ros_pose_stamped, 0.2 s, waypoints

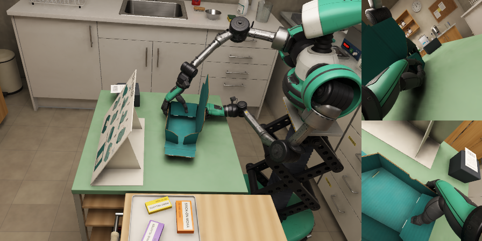R 582 -49 842, -31 10 -94, 95 6 -31, 80, tips 15 -1 124, 21 94 125, 4 94 125, -13 94 121, -27 94 108. L 469 -92 792, 62 2 -78, -78 -3 -62, 0, tips 33 -78 94, 29 -110 122, 5 -41 65, -10 -37 59, -22 -37 54. Base. Camera 572 1133 1683, -1 -80 -60, -99 -5 9
right_pose: {position: {x: 0.5817, y: -0.0486, z: 0.8419}, orientation: {x: -0.680, y: -0.713, z: 0.072, w: 0.152}}
right_gripper: {position: 0.0798}
right_thumb: {thumb_x: 0.0154, thumb_y: -0.0008, thumb_z: 0.1244}
right_index: {index_x: 0.0211, index_y: 0.0943, index_z: 0.1252}
right_middle: {middle_x: 0.0038, middle_y: 0.0937, middle_z: 0.1255}
right_ring: {ring_x: -0.0125, ring_y: 0.0943, ring_z: 0.1213}
right_little: {little_x: -0.0272, little_y: 0.0936, little_z: 0.1075}
left_pose: {position: {x: 0.4688, y: -0.0921, z: 0.7919}, orientation: {x: -0.678, y: 0.657, z: -0.231, w: 0.235}}
left_gripper: {position: 0.0000}
left_thumb: {thumb_x: 0.0327, thumb_y: -0.0783, thumb_z: 0.0940}
left_index: {index_x: 0.0287, index_y: -0.1095, index_z: 0.1216}
left_middle: {middle_x: 0.0053, middle_y: -0.0411, middle_z: 0.0646}
left_ring: {ring_x: -0.0099, ring_y: -0.0373, ring_z: 0.0591}
left_little: {little_x: -0.0221, little_y: -0.0373, little_z: 0.0545}
base: {forward: 0.0000, left: 0.0000, turn_left: 0.000}

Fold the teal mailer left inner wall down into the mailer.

right_pose: {position: {x: 0.5805, y: -0.0588, z: 0.8341}, orientation: {x: -0.677, y: -0.726, z: 0.103, w: 0.066}}
right_gripper: {position: 0.0773}
right_thumb: {thumb_x: 0.0143, thumb_y: 0.0002, thumb_z: 0.1245}
right_index: {index_x: 0.0203, index_y: 0.0930, index_z: 0.1260}
right_middle: {middle_x: 0.0037, middle_y: 0.0921, middle_z: 0.1256}
right_ring: {ring_x: -0.0126, ring_y: 0.0946, ring_z: 0.1214}
right_little: {little_x: -0.0277, little_y: 0.0960, little_z: 0.1064}
left_pose: {position: {x: 0.4693, y: -0.0919, z: 0.7918}, orientation: {x: -0.679, y: 0.657, z: -0.230, w: 0.233}}
left_thumb: {thumb_x: 0.0327, thumb_y: -0.0782, thumb_z: 0.0940}
left_index: {index_x: 0.0286, index_y: -0.1090, index_z: 0.1215}
left_middle: {middle_x: 0.0054, middle_y: -0.0419, middle_z: 0.0657}
left_ring: {ring_x: -0.0096, ring_y: -0.0377, ring_z: 0.0596}
left_little: {little_x: -0.0220, little_y: -0.0373, little_z: 0.0544}
base: {forward: 0.0000, left: -0.0002, turn_left: 0.000}
